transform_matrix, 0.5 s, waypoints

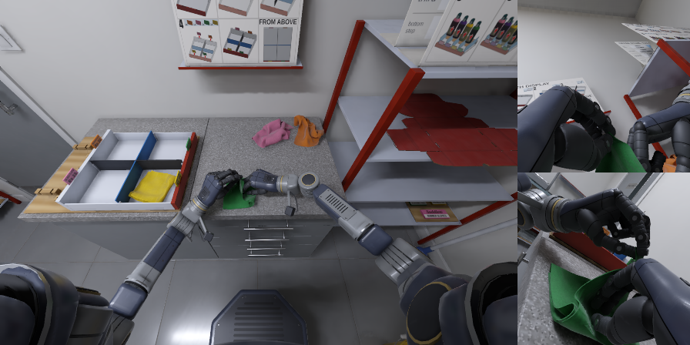R 495 43 22, 15 55 -82, 22 79 57, 4, tips 15 38 124, 24 57 126, 6 57 125, -10 40 66, -21 39 60. L 495 72 107, 65 -73 -21, -14 16 -98, 0, tips 16 -48 120, 23 -56 124, 5 -49 121, -10 -43 56, -22 -41 51. Base. Head 0 52. Camera 108 0 634, 61 0 -79, 0 -100 0
right matrix: -0.964 0.219 0.153 0.495 0.267 0.789 0.553 0.043 0.000 0.574 -0.819 0.022; gripper: 0.004; thumb: 0.015 0.038 0.124; index: 0.024 0.057 0.126; middle: 0.006 0.057 0.125; ring: -0.010 0.040 0.066; little: -0.021 0.039 0.060
left matrix: -0.747 -0.142 0.649 0.495 -0.664 0.160 -0.730 0.072 0.000 -0.977 -0.214 0.107; gripper: 0.000; thumb: 0.016 -0.048 0.120; index: 0.023 -0.056 0.124; middle: 0.005 -0.049 0.121; ring: -0.010 -0.043 0.056; little: -0.022 -0.041 0.051
base: 0.000 0.000 0.000
head: 0.000 0.908

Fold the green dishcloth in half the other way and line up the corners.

right matrix: -0.965 0.215 0.147 0.495 0.260 0.801 0.539 0.040 -0.002 0.558 -0.830 0.035; gripper: 0.006; thumb: 0.015 0.036 0.125; index: 0.024 0.058 0.126; middle: 0.006 0.058 0.126; ring: -0.010 0.041 0.066; little: -0.021 0.039 0.059
left matrix: -0.783 -0.189 0.593 0.494 -0.622 0.247 -0.743 0.074 -0.006 -0.950 -0.311 0.105; thumb: 0.017 -0.056 0.117; index: 0.022 -0.050 0.122; ring: -0.011 -0.042 0.056; little: -0.021 -0.041 0.051
